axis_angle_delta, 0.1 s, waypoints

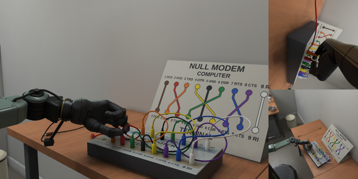R 243 -496 83, -61 -74 -28, 76 -65 4, 0, tips 20 42 128, 24 70 130, 8 53 84, -13 48 77. Base. Camera -465 -399 326, 97 -17 -17, -17 -99 0

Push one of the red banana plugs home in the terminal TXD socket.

position: 0.6 0.4 0.5; rotation: -0.74 0.60 -0.31 0.8; thumb: 0.3 -0.2 0.0; index: 0.0 0.3 0.0; middle: 0.0 0.0 0.3; ring: 0.0 0.0 0.2
base: 0.0 0.0 0.0
